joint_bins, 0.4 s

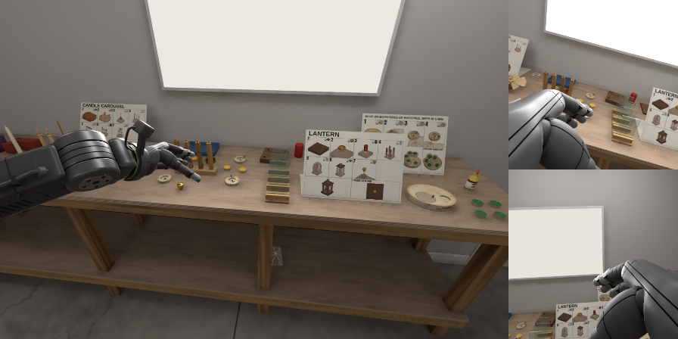R joints 113 59 -57 98 -91 71 -113, 509 -215 675, 37 69 -62, 92 -19 33, 81, tips 13 -10 103, 18 89 104, 3 89 105, -11 90 102, -24 88 86. L joints 28 93 -15 130 60 -48 113, 505 306 404, 53 -61 -59, -76 -65 0, 81, tips 13 10 103, 18 -89 104, 3 -90 105, -11 -90 102, -24 -88 86. Torso joints 870. Base. Head 20 31. Camera 138 31 663, 80 29 -52, 34 -94 0

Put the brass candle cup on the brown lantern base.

128 128 128 128 128 128 128 255 128 128 128 128 128 128 128 128 128 128 128 128 128 128 128 128 124 129 127 130 125 125 255 128 128 128 128 128 128 128 128 128 128 128 128 128 128 128 128 128 128 128 128 128
